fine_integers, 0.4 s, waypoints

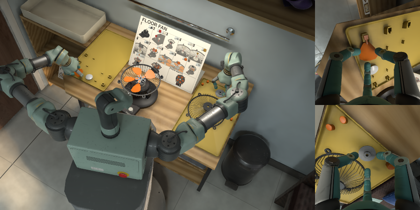R 584 -456 830, 0 0 -100, -17 -99 0, 50, tips 0 -33 147, 29 16 146, -28 16 147. L 542 368 810, 35 -11 -93, 94 3 35, 41, tips 0 29 147, 24 -13 146, -25 -14 147. Base. Camera -461 -213 2167, 54 6 -84, 18 -98 5
58446,-45634,83004,-31299,2638,43,4981,0,-3303,14658,2856,1630,14606,-2843,1635,14662,54209,36773,81045,19655,19891,2371,4066,0,2893,14694,2403,-1333,14605,-2467,-1443,14670,0,0,0

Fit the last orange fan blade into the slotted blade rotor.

58453,-45660,82981,-31292,2637,49,5025,0,-3364,14685,2870,1627,14600,-2899,1656,14643,54191,36727,80542,19693,19868,2336,3287,0,2343,14694,2083,-1176,14654,-2067,-1193,14670,1,-2,1
